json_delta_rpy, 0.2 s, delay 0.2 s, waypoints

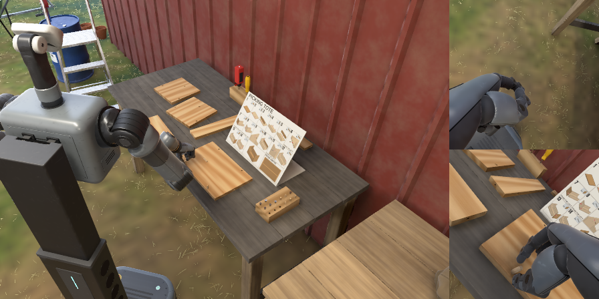R 539 -192 827, -3 -4 -100, 88 -48 -1, 8, tips 17 29 124, 25 63 125, 6 44 73, -13 40 65. L 387 273 881, 24 -81 -54, -22 -59 78, 0, tips 35 -78 94, 29 -109 121, 6 -41 65, -13 -37 60. Base. Camera -696 -721 2048, 73 19 -66, 24 -97 -1

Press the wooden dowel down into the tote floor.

{"right": {"position": {"x": 0.0, "y": 0.0, "z": 10.0}, "rotation": {"roll": 0.1, "pitch": -0.5, "yaw": 0.0}, "grip": 0.08, "thumb": {"thumb_x": -0.1, "thumb_y": 1.1, "thumb_z": 0.0}, "index": {"index_x": 0.4, "index_y": 0.1, "index_z": 0.0}, "middle": {"middle_x": 0.0, "middle_y": -0.1, "middle_z": 1.6}, "ring": {"ring_x": -0.1, "ring_y": -0.5, "ring_z": 1.3}}, "left": {"position": {"x": -0.8, "y": -1.0, "z": 0.1}, "rotation": {"roll": 0.1, "pitch": -0.1, "yaw": 0.1}, "thumb": {"thumb_x": 0.2, "thumb_y": -0.3, "thumb_z": 0.3}, "index": {"index_x": 0.0, "index_y": -0.2, "index_z": -0.1}, "middle": {"middle_x": 0.0, "middle_y": 0.0, "middle_z": 0.5}, "ring": {"ring_x": -0.3, "ring_y": 0.0, "ring_z": -0.1}}, "base": {"forward": -0.3, "left": 0.0, "turn_left": 0.0}}
